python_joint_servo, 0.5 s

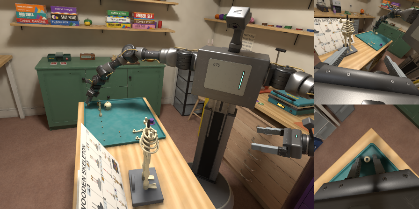R joints 87 91 -141 55 -25 4 -33, 210 -934 45, 12 -45 -88, -97 -25 0, 35. L joints 85 56 -85 97 -32 52 -116, 526 183 348, -13 -95 -28, -99 13 0, 110. Torso joints 754. Base. Camera 1179 77 726, -81 -36 -45, -44 89 8
right.servo_j([1.524, 1.591, -2.461, 0.964, -0.439, 0.077, -0.579])
right.gripper.move(0.035)
left.servo_j([1.480, 0.971, -1.478, 1.690, -0.558, 0.906, -2.030])
left.gripper.move(0.110)
torso.move(0.754)
base.move(0.000, 0.000, 0.000)

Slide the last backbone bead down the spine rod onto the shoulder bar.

right.servo_j([1.390, 1.522, -2.562, 0.938, -0.245, 0.129, -0.415])
left.servo_j([1.480, 0.973, -1.478, 1.692, -0.558, 0.906, -2.031])
